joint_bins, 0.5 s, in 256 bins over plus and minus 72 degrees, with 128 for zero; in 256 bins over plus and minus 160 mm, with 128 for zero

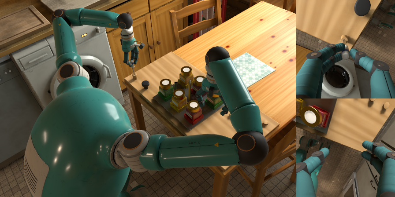R joints 129 83 -69 116 113 -101 129, 442 -219 953, 0 0 -100, 44 -90 0, 66, tips 0 -42 145, 12 41 147, -12 41 147. L joints 141 100 -100 125 -72 86 -104, 417 305 875, -1 1 -100, -91 -41 1, 9, tips 0 16 146, 12 -9 147, -12 -12 147. Torso joints 319. Base. Camera -91 -668 1747, 35 60 -73, 79 -60 -11

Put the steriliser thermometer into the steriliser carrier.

128 128 128 128 128 128 128 135 128 128 128 128 128 128 128 128 128 132 127 133 124 134 136 128 0 128 121 125 128 132 126 128 133 127 128 128 128 128
